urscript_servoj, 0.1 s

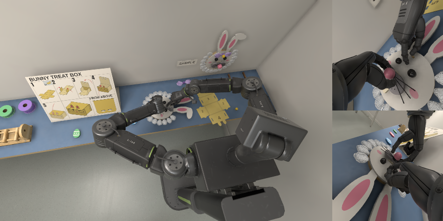R joints 81 16 -109 84 103 -32 -30, 480 79 23, 0 4 -100, 6 100 4, 0, tips 28 65 79, 24 92 102, 5 34 54, -9 31 49, -19 31 46. L joints 84 59 -109 123 38 -56 72, 471 185 56, -2 1 -100, -98 21 2, 32, tips 13 -17 104, 20 -62 106, 6 -62 105, -9 -34 55, -18 -33 50. Torso joints 762. Base. Camera 20 296 1019, 39 -14 -91, -20 -98 7
servoj([1.4195, 0.2840, -1.8964, 1.4641, 1.8034, -0.5575, -0.5225]) # right
rq_move(255) # right
set_thumb([0.028, 0.065, 0.079]) # right
set_index([0.024, 0.092, 0.102]) # right
set_middle([0.005, 0.034, 0.054]) # right
set_ring([-0.009, 0.031, 0.049]) # right
set_little([-0.019, 0.031, 0.046]) # right
servoj([1.4623, 1.0279, -1.8963, 2.1520, 0.6556, -0.9728, 1.2513]) # left
rq_move(154) # left
set_thumb([0.013, -0.017, 0.104]) # left
set_index([0.020, -0.062, 0.106]) # left
set_middle([0.006, -0.062, 0.105]) # left
set_ring([-0.009, -0.034, 0.055]) # left
set_little([-0.018, -0.033, 0.050]) # left
set_torso([0.762])
set_base([0.000, 0.000, 0.0000])

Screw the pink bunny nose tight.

servoj([1.4215, 0.2649, -1.9159, 1.4466, 1.7896, -0.5677, -0.5083]) # right
set_thumb([0.028, 0.065, 0.080]) # right
set_index([0.022, 0.081, 0.104]) # right
set_little([-0.018, 0.031, 0.045]) # right
servoj([1.4158, 0.8779, -1.8488, 2.1555, 0.6005, -1.4074, 1.8075]) # left
rq_move(153) # left
set_index([0.020, -0.062, 0.105]) # left
set_base([0.000, 0.000, 0.0001])
